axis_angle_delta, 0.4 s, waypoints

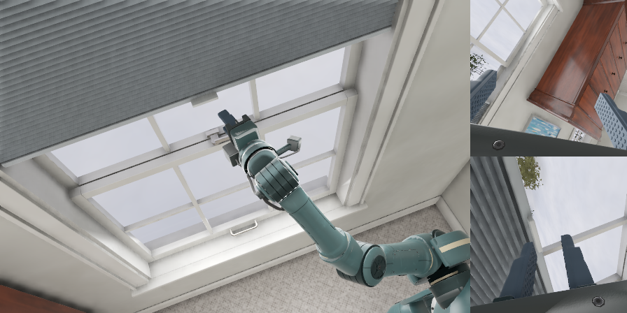R 447 -566 1599, 17 -93 -31, -4 31 -95, 29. L 371 251 1443, 47 -68 -56, 65 70 -30, 110. Camera 505 -84 2299, -6 -49 -87, -94 33 -12

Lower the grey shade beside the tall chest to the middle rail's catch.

right position: 2.1 -4.9 0.0; rotation: -0.99 0.00 0.11 9.0
left position: 0.0 0.0 0.0
